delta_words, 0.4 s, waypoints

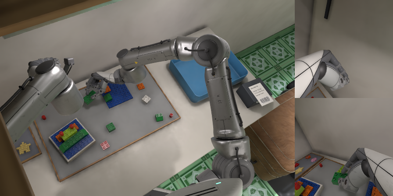R -139 960 519, -48 70 -53, -74 0 67, 5, tips 16 35 133, 17 66 134, 7 48 68, -11 46 61. L -236 687 489, 8 57 82, 99 0 -10, 0, tips 17 -43 133, 19 -56 135, 7 -47 74, -11 -45 66. Camera 1065, 10 88 47, 99 -12 0

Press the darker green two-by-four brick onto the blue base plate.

R right 77 down 10 away 37 cw 16 close 5t500505499i501494498m500501499r500501499 L right 1t500497499i500502499m500500500r500501501
